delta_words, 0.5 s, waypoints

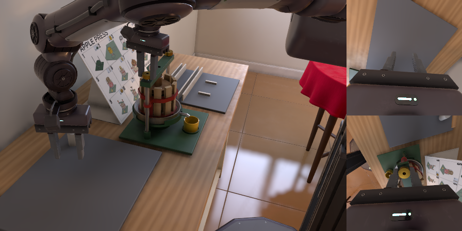R -55 419 856, -1 100 0, -89 0 45, 29. L -218 499 588, 0 100 0, -100 0 -2, 42. Base. Camera 663, 3 55 84, 100 -5 0

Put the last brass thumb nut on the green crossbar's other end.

R right 2 down 2 away 2 cw 62 close 6 L right 0 tipaway 0 B500500500
